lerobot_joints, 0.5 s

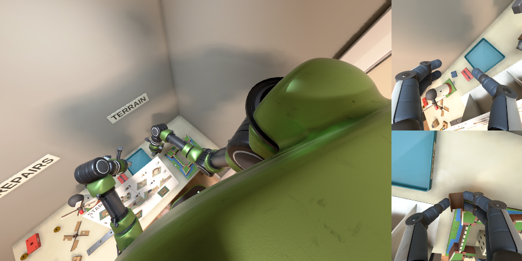R joints -15 10 78 38 -87 75, 515 -42 922, 16 2 -99, 41 -91 5, 22, tips 0 -20 144, 12 19 146, -12 19 147. L joints -10 -6 131 18 -111 55, 490 155 1146, 65 14 -75, -50 -66 -56, 58, tips 0 38 146, 12 -36 147, -12 -37 146. Torso joints 821. Base. Camera 85 -41 1810, 38 -31 -87, -62 -78 0
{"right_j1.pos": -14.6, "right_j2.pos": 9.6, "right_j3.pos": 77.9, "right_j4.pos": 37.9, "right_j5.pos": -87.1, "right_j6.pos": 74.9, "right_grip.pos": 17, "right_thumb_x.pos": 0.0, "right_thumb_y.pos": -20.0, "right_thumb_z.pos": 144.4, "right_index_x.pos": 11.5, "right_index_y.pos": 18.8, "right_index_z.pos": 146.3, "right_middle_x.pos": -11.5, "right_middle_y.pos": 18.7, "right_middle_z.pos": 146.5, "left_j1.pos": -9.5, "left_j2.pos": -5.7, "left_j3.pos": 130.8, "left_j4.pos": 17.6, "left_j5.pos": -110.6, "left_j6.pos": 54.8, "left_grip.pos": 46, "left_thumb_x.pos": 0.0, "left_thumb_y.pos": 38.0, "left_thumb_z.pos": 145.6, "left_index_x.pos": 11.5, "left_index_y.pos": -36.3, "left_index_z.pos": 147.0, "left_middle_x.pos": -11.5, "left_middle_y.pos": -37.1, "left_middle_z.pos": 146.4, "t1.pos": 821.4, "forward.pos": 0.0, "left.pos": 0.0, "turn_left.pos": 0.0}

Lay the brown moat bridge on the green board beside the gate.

{"right_j1.pos": -10.3, "right_j2.pos": -3.9, "right_j3.pos": 97.3, "right_j4.pos": 23.5, "right_j5.pos": -108.5, "right_j6.pos": 30.6, "right_grip.pos": 5, "right_thumb_x.pos": 0.0, "right_thumb_y.pos": -12.6, "right_thumb_z.pos": 142.1, "right_index_x.pos": 11.5, "right_index_y.pos": 12.0, "right_index_z.pos": 144.4, "right_middle_x.pos": -11.5, "right_middle_y.pos": 11.9, "right_middle_z.pos": 144.6, "left_j1.pos": -4.5, "left_j2.pos": -5.4, "left_j3.pos": 121.9, "left_j4.pos": -7.5, "left_j5.pos": -110.8, "left_j6.pos": 1.8, "left_grip.pos": 46, "left_thumb_x.pos": 0.0, "left_thumb_y.pos": 37.7, "left_thumb_z.pos": 145.6, "left_index_x.pos": 11.5, "left_index_y.pos": -36.6, "left_index_z.pos": 147.1, "left_middle_x.pos": -11.5, "left_middle_y.pos": -37.1, "left_middle_z.pos": 146.4, "t1.pos": 821.4, "forward.pos": 0.0, "left.pos": 0.1, "turn_left.pos": 0.0}
